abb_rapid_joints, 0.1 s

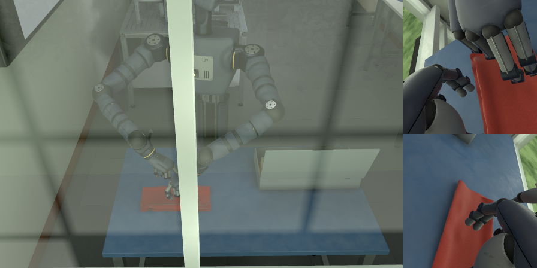R joints 66 32 -88 86 98 -51 -49, 506 -41 80, 0 0 -100, -3 100 0, 66, tips 15 6 124, 24 87 126, 7 88 126, -10 40 66, -21 39 60. L joints 78 28 -106 79 93 -31 -15, 583 49 77, 0 1 -100, -47 88 1, 65, tips 15 -7 124, 24 -87 125, 6 -87 125, -10 -41 66, -21 -39 60. Torso joints 760. Base. Camera 1681 477 1272, -76 -23 -60, -28 96 -2
T_ROB_R: MoveAbsJ [66.3,32.0,-87.7,85.7,98.3,-50.6,-49.2], vmax, fine, tool0;
T_ROB_R: g_MoveTo 66.1;
T_ROB_R: Set_thumb [15.0,6.1,124.2];
T_ROB_R: Set_index [23.8,86.8,125.6];
T_ROB_R: Set_middle [6.8,87.5,125.6];
T_ROB_R: Set_ring [-10.2,40.2,65.8];
T_ROB_R: Set_little [-21.2,39.3,59.6];
T_ROB_L: MoveAbsJ [78.3,28.5,-105.6,79.3,92.9,-31.4,-15.2], vmax, fine, tool0;
T_ROB_L: g_MoveTo 65.4;
T_ROB_L: Set_thumb [14.9,-6.5,124.4];
T_ROB_L: Set_index [23.8,-86.9,125.0];
T_ROB_L: Set_middle [6.2,-87.0,125.3];
T_ROB_L: Set_ring [-9.9,-40.6,65.7];
T_ROB_L: Set_little [-21.4,-38.9,59.5];
Set_torso [759.8];
Set_base [0.0,0.0,0.0];

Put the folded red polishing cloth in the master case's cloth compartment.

T_ROB_R: MoveAbsJ [65.2,28.2,-87.5,81.2,100.1,-53.5,-56.4], vmax, fine, tool0;
T_ROB_R: g_MoveTo 66.0;
T_ROB_R: Set_thumb [15.1,6.8,124.2];
T_ROB_R: Set_index [23.8,86.7,125.6];
T_ROB_R: Set_middle [6.8,86.9,125.6];
T_ROB_R: Set_little [-20.8,39.4,59.7];
T_ROB_L: MoveAbsJ [74.6,25.3,-102.1,73.2,99.1,-34.1,-28.3], vmax, fine, tool0;
T_ROB_L: Set_thumb [15.0,-6.5,124.4];
T_ROB_L: Set_index [23.8,-87.1,125.0];
T_ROB_L: Set_middle [6.2,-86.7,125.3];
T_ROB_L: Set_ring [-9.9,-40.6,65.3];
T_ROB_L: Set_little [-20.8,-39.0,59.3];
